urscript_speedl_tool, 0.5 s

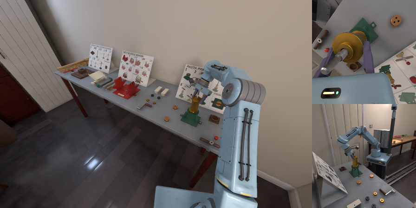R 252 450 597, -42 88 -20, -44 0 90, 59. Base. Camera 641, 0 65 76, 100 0 0

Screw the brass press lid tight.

speedl(in_tool([-0.035, -0.024, -0.017, -0.80, 0.00, 1.51]), a=5)
rq_move(84)
set_base([0.000, 0.000, 0.000])
